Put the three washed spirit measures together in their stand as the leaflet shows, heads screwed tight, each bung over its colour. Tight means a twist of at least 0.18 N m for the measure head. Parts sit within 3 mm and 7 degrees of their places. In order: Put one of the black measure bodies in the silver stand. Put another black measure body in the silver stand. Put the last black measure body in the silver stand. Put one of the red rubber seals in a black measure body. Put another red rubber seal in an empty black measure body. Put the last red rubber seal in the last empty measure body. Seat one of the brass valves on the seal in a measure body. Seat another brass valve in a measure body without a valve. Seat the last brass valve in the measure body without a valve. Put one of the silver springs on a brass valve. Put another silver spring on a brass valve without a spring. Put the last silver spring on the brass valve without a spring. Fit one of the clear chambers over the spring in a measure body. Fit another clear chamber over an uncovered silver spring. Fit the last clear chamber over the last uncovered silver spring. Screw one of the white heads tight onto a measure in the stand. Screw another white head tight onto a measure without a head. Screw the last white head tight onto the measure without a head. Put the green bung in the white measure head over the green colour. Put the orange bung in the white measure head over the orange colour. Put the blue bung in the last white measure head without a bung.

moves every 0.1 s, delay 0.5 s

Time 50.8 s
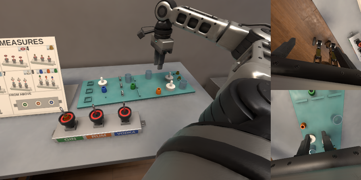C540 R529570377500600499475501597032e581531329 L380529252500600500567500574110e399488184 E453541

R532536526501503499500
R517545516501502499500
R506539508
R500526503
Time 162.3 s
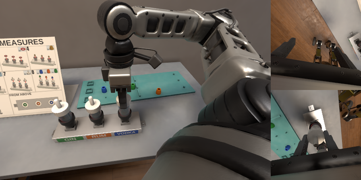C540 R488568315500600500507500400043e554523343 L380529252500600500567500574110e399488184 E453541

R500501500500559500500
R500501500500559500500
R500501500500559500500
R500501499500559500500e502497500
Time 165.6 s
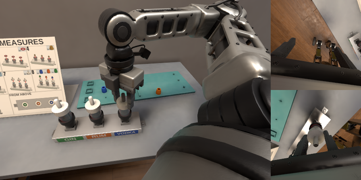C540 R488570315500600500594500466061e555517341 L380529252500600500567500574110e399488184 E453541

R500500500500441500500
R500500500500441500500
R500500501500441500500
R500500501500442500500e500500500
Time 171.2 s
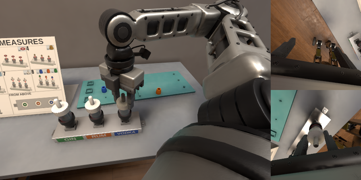C540 R488570315500600500590500457044e555517341 L380529252500600500567500574110e399488184 E453541

R500500501500441500500
R500500500500441500500e500500500
R500500500500441500500
R500500500500441500500
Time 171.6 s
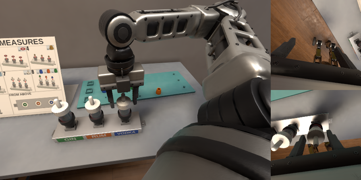C540 R488570314500600500590500543060e555519342 L380529252500600500567500574110e399488184 E453541

R500500500500442500500
R500500500500442500500e499500500
R500500500500441500500
R500500500501441500500
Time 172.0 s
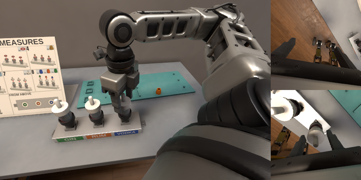C540 R488570315500600500522500597060e555520342 L380529252500600500567500574110e399488184 E453541

R500500500501441500500
R500500500500441500500e500500500
R500500500500441500500
R500500500500441500500
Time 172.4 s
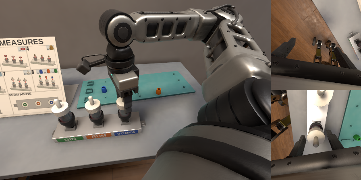C540 R488570315500600499438501579060e555521342 L380529252500600500567500574110e399488184 E453541

R500500500500441500500
R500500500500442500500
R500500500500442500500e500500500
R500500500500441500500
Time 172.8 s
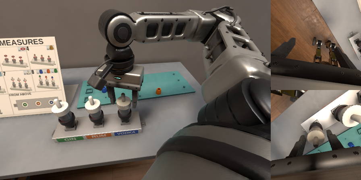C540 R488570315500600500400500501060e555522342 L380529252500600500567500574110e399488184 E453541

R500500500500441500500
R500501500500445500480
R500500500500466500500
R500500500500493500500
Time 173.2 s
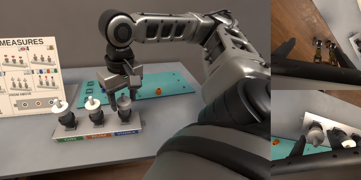C540 R488570315500600500437500422060e554523343 L380529252500600500567500574110e399488184 E453541

R500500500500523500500e501496499
R500500500500547500500
R500500500500558500500
R500500500500559500500
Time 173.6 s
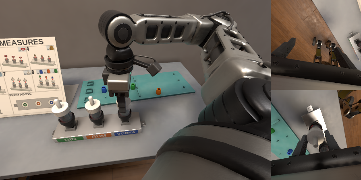C540 R488570315500600500506500400044e554524343 L380529252500600500567500574110e399488184 E453541

R500500500500559500500e500495499
R500500500500559500500
R500500500500559500500
R500500500500559500500
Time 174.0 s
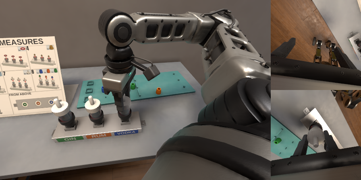C540 R488570315500600500440500420044e554523343 L380529252500600500567500574110e399488184 E453541

R500500500500559500500e500495499
R501500500500559500500
R500500500500558500500
R500500500499558499500
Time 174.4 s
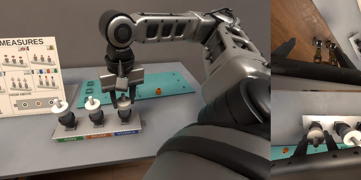C540 R488570315500600500401500485044e555522342 L380529252500600500567500574110e399488184 E453541

R500500500499559499500
R501500499500559500500e501496499
R501500499500559500500
R500500499499559500500
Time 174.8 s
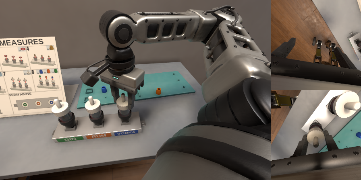C540 R488570315500600500434500575044e555521342 L380529252500600500567500574110e399488184 E453541

R500500500499559500500
R500500499499559500500e502496499
R500500499499559500500
R500500500500559500500
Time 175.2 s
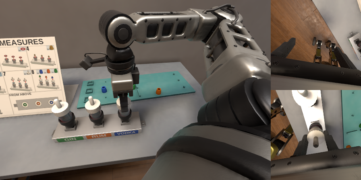C540 R489571315500600501507499600044e555520342 L380529252500600500567500574110e399488184 E453541

R499500500500559500500
R500500500500559500500e501496499
R500500500500559500500
R500500500501555500500
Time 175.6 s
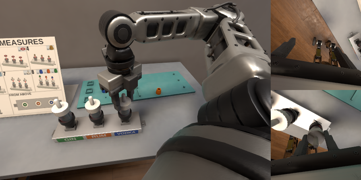C540 R489570315501600500582500557044e555519342 L380529252500600500567500574110e399488184 E453541

R500500500501534500500
hold
R500500500500502500500
hold
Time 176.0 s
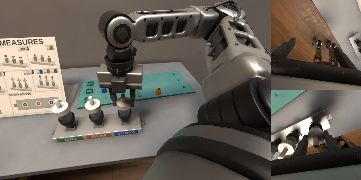C540 R488571315500600499596500471044e555518342 L380529252500600500567500574110e399488184 E453541

hold
R500500500500475500516e500497499
R500500500500450500500
R500500500500442500500
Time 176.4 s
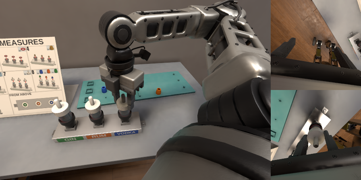C540 R488571315500600500582500443044e555518342 L380529252500600500567500574110e399488184 E453541

R500500500500441500500
R500500500500441500500
R500500500500441500500e500501500
R500500500500441500500
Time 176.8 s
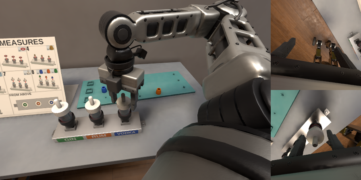C540 R488571315500600500599500488060e555517342 L380529252500600500567500574110e399488184 E453541

R500500500500441500500
R500500501500442500500
R500500501500442500500e499501500
R500500500500441500500
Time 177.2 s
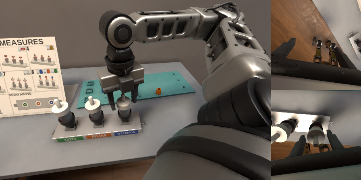C540 R488571314500600500579500562060e555519342 L380529252500600500567500574110e399488184 E453541

R500500499500441500500
R500500500500441500500e499500500
R500500500501441500500
R500500500501441500500
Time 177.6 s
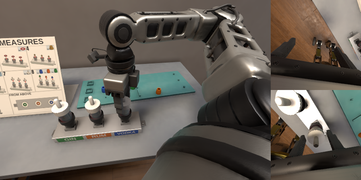C540 R488571315500600500501500600060e555520342 L380529252500600500567500574110e399488184 E453541

R501500500500441500500
R500500500500442500500
R500500500500442500500e500500500
R500500500500441500500
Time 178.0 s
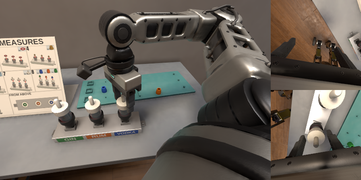C540 R488570315500600500422500563060e555521342 L380529252500600500567500574110e399488184 E453541

R500500500500445500476
R500500500500466500500
R500500500500493500500
R500500500500523500500
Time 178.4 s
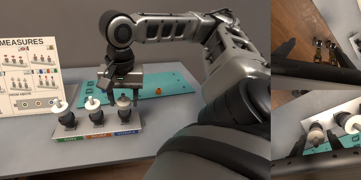C540 R488571315500600500402500479060e555522342 L380529252500600500567500574110e399488184 E453541

R500500500500547500500e501496499
R500500500500557500500
R500500500500559500500
R500500500500559500500
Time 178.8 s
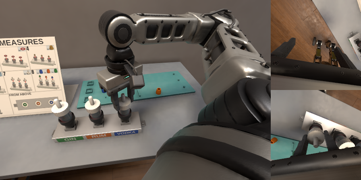C540 R488571315500600500424500434044e554523343 L380529252500600500567500574110e399488184 E453541

R500500500500559500500e500495499
R500500500500559499500
R501500500500559499500
R501500500500559500500
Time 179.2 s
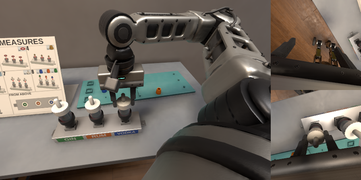C540 R488570315500600500400500508044e555522342 L380529252500600500567500574110e399488184 E453541

R501500500500559500500e501496499
R501500500499559499500
R500500500499559499500
R500500499499559499500
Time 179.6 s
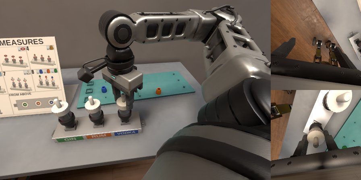C540 R488571315500600500444500583044e555521342 L380529252500600500567500574110e399488184 E453541

R501500499500558500500e500496499
R501500499500558500500
R500500499499559500500
R500500499499559500500
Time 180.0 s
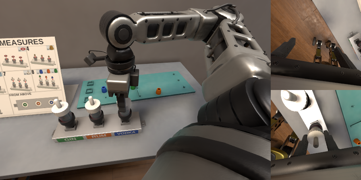C540 R488571315500600500530500595044e555520342 L380529252500600500567500574110e399488184 E453541

R500500499499559500500e501496499
R500500500499560500500
R500500500501482500500
R500500500501458500500
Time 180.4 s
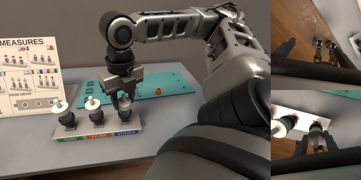C540 R488571315500600501593500537044e555519342 L380529252500600500567500574110e399488184 E453541

hold
hold
hold
R500500500500508500500
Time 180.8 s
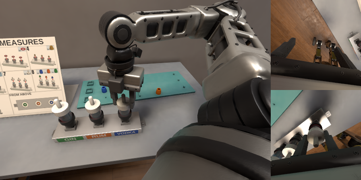C540 R489571315500600500599500488044e555518342 L380529252500600500567500574110e399488184 E453541

R500500500500518500500
R500500501500514500500
R500500500500506500500
hold
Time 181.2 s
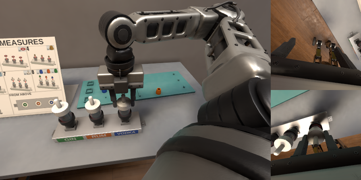C540 R488571314500600500600500508044e555519342 L380529252500600500567500574110e399488184 E453541

hold
R500501501500501500517
hold
hold
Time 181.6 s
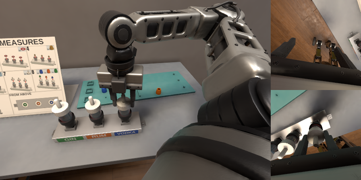C540 R488571314500600500600500492044e555519342 L380529252500600500567500574110e399488184 E453541

hold
R501497500
R501487501500498500500
R500477505500492500479
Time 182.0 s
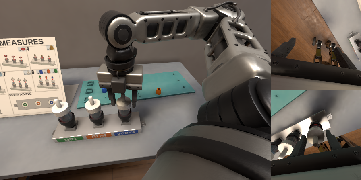C540 R488571315500600500600500491060e555519342 L380529252500600500567500574110e399488184 E453541

R501476518500478499500
R503482533500466500500
R505494546500460500500
R506505555500459500500
R506510559500458500500e511508497
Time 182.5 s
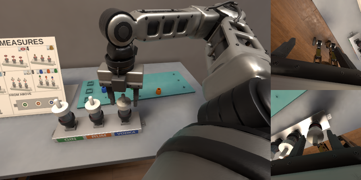C540 R489565316500600500600500496056e556518341 L380529252500600500567500574110e399488184 E453541

R506512560501457500500
R506519558501457500500
R505530554501457500500
R504541542501456500500
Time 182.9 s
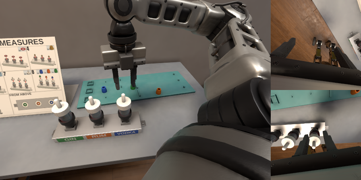C540 R490562334500600500586501550039e561521340 L380529252500600500567500574110e399488184 E453541

R503549529501457500500
R501544516501463500500
R500533507501471500500
R500518501501483500500e499500500
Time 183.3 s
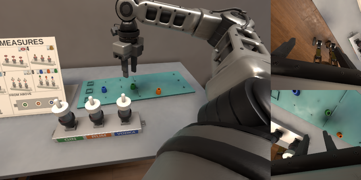C540 R493568357500600499546501589039e562525340 L380529252500600500567500574110e399488184 E453541

R500506500501494500500
hold
hold
R500508499
